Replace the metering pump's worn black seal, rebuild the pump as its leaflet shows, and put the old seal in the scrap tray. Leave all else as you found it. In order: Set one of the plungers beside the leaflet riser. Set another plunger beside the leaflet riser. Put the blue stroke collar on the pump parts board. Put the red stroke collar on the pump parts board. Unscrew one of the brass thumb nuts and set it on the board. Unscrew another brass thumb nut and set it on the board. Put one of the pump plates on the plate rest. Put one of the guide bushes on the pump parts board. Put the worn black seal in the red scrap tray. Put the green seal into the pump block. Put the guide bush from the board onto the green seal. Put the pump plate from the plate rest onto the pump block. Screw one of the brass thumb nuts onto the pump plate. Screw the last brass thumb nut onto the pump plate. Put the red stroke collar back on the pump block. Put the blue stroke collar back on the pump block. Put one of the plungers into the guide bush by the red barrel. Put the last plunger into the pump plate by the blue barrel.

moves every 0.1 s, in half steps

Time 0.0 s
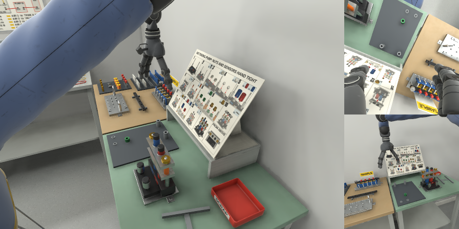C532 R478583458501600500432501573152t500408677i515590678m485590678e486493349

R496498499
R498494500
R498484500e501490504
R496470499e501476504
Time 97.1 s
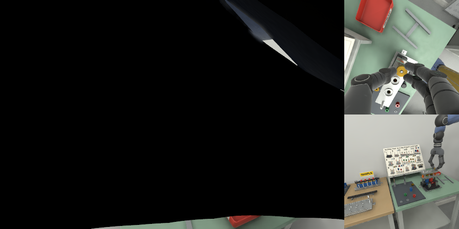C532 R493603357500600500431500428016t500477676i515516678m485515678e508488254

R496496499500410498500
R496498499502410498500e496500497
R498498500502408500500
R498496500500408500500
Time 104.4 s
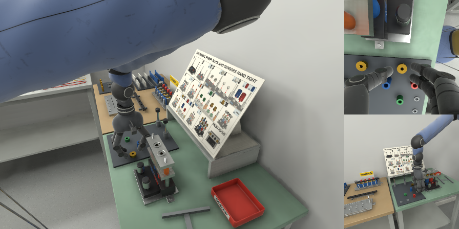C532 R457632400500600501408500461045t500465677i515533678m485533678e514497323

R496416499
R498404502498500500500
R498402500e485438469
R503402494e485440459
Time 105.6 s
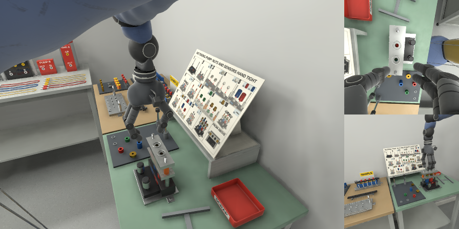C532 R480596377498600500408498461054t500461676i515538678m485537678e510479279

R545510453
R527516472
R513522486
R503514496
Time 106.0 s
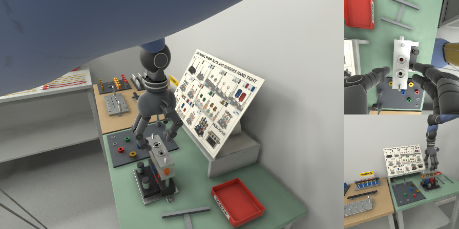C532 R486600371498600500408498461054t500461676i515538678m485537678e511484271

hold
R496498499
hold
R496500499
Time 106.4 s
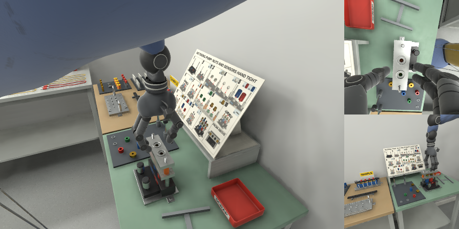C532 R486601371498600499408498461054t500461676i515538678m485537678e511484270

R496514501
R497528504t500504500i500496500m500495500
R497532504t500505500i500495500
R498528502t500505500i500495500m500495500e506516503
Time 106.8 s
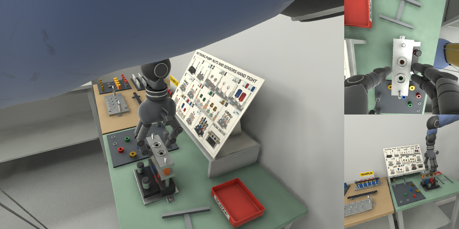C532 R486607372498600499408498461046t500465676i515534678m485534678e512487272

R496516499t500505500i500495500m500495500e502508498
Rt500505500i500495500m500495500
R496498499t500504499i500497499m500497499
Rt500513496i500491497m500490497
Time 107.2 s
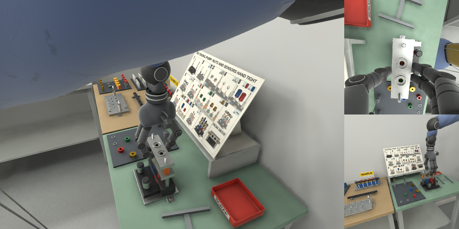C532 R486608372498600499408498461043t500467677i515532678m485531678e512487273

Rt500522492i500484495m500484495
Rt500524491i500482495m500482494
R498494500t500524492i500482495m500481495
R496482499m500481494
R496468501i500481495
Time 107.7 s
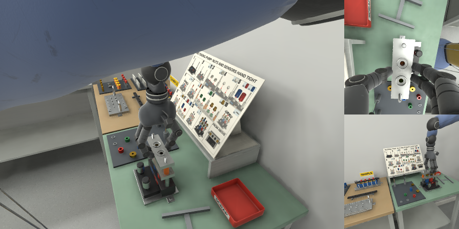C532 R486607372498600499408498461040t500468676i515531678m485531678e512487272

R496462501
R498460502
R498456500
R499452496e491484482
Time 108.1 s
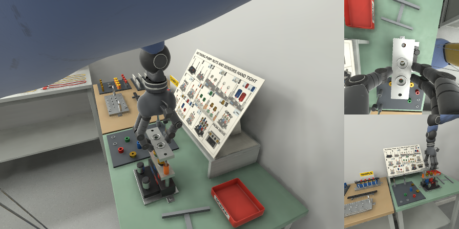C532 R486599372498600500408498461040t500468676i515531678m485531678e511484270

R505452483500504500500e487486467
R513454470500506500500e486494451
R514470466e490504454
R514486468498504500500
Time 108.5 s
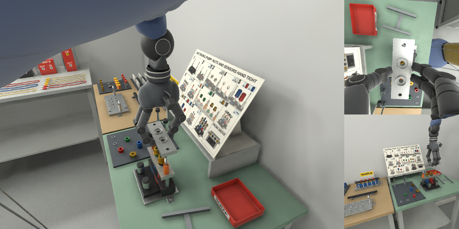C532 R489591366498600500407498463040t500468676i515531678m485531678e508482262

R520492457498508500500
R528494442500510500500
R538502421500512500500e481540408
R542510410498514500500
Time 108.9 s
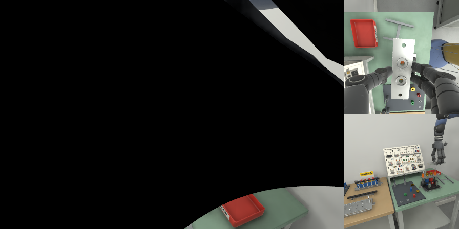C532 R496591353498600500405498470040t500468676i515531678m485531678e505488246

R542526410498514498500
R541544418498514498500
R535564429498512500500e482566430
R526580444498508500500e485558445
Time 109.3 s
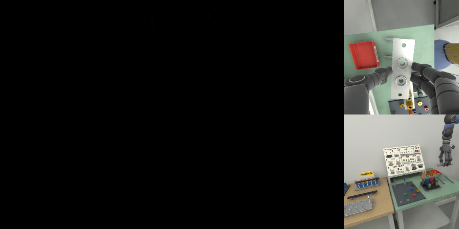C532 R505601335497600500402497480040t500468676i515531678m485531678e501502228

R517592458498506498500e492554466
R511598471498506498500e498550477
R505598483e503536494
R501592492
